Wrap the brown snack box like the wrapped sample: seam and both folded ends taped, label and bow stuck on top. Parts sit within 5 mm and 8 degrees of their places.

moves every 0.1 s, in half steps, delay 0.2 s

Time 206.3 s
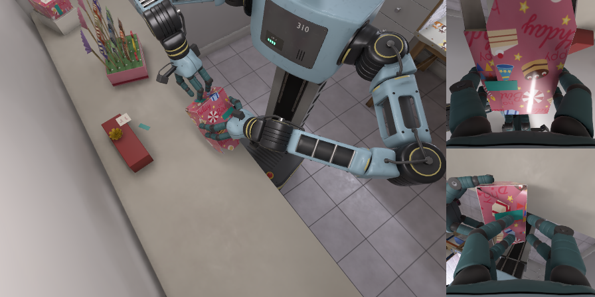C564 R484646372527595486428530562020t519482630i519518631m481518631r481482631e447618448 L499658356437551558433501426111t520561631i519433630m481434631r481561631e609630305

R492480512t500485503
R490474514t500488503
R493478510t500494502
R496484507t500503500
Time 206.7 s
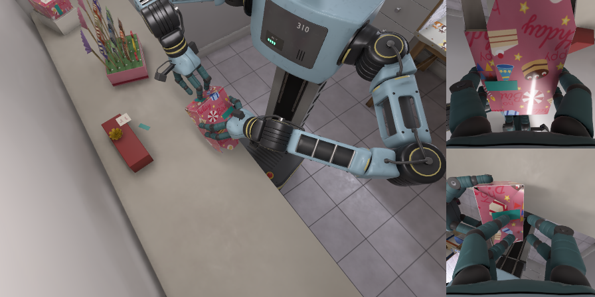C564 R483644373527595486428530562029t519473632i519518631m481518631r481482631e447618450 L499658357436550558433501426111t520561631i519433630m481434631r481561631e608630305

Rt500513498
Rt500514497
hold
Rt500505499
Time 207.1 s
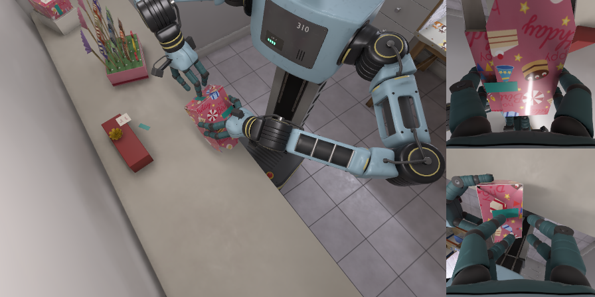C564 R482641375527595487427529562031t519471633i519518631m481518631r481482631e447617450 L499658357436550559433500426111t519561631i519433630m481434631r481561631e608630305

hold
hold
R512496493e499492489
R524492482
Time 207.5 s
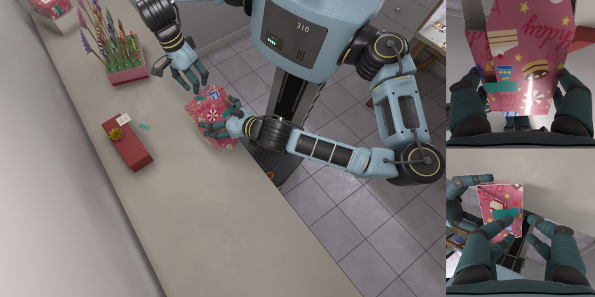C564 R482641375527595487427529562020t519482631i519518631m481518631r481482631e447617450 L499658357436550559432500426111t519561631i519433630m481434631r481561631e608630305

R532504476
R532524476
R524530484
hold
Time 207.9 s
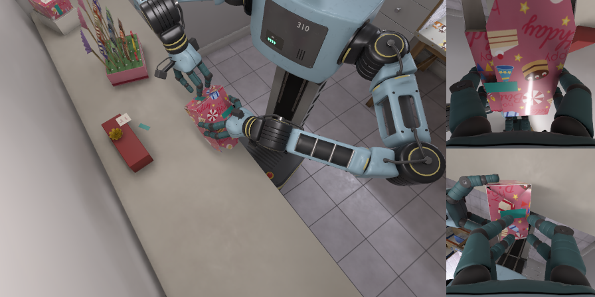C564 R485641372527595487427529562020t519482631i519518631m481518631r481482631e447616447 L499658357436550559432500426111t519561631i519433630m481434631r481561631e608630305

hold
R504508501t500494502
R495494509t500493502
R482476518t500492503
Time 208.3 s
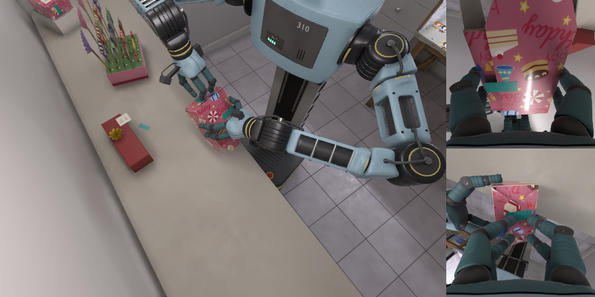C564 R487644370527595486427530562015t519487629i519518631m481518631r481482631e447617445 L499658357437551558433501426111t520561631i519433630m481434631r481561631e608630305

R471482529t500492503
R462504537t500494502
R473532527t500501500
R493548510t500503499
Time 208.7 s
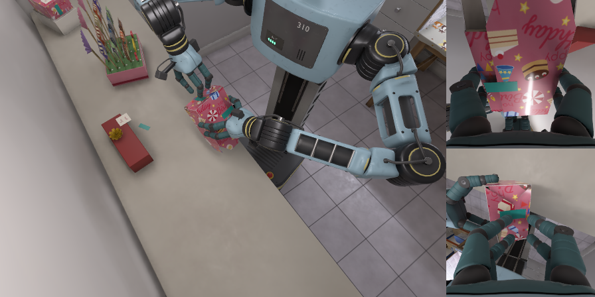C564 R484642373527595487427530562023t519479632i519518631m481518631r481482631e447616447 L499658357436550559433501426111t519561631i519433630m481434631r481561631e608630305

R507542498
Rt500502499
hold
R504504501
